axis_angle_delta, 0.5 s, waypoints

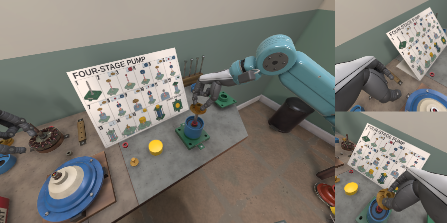R 474 -186 188, -14 30 -94, 91 42 0, 9, tips 16 31 124, 16 64 125, 6 45 63. L 419 301 202, 0 -34 -94, -100 0 0, 19, tips 15 -23 124, 15 -70 125, 7 -43 74. Base. Camera 182 -16 481, 68 -14 -72, -20 -98 0

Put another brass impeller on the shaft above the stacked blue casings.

right position: -0.1 0.1 -2.2; rotation: -0.03 -0.05 1.00 1.0; gripper: 0.0; thumb: 0.1 1.4 -0.4; index: 0.2 -1.3 -0.4; middle: 0.0 0.0 0.0
left position: 0.0 0.0 0.0; thumb: 0.0 0.1 0.0; index: 0.0 0.0 0.0; middle: 0.0 0.0 0.0
base: 0.0 0.0 0.0
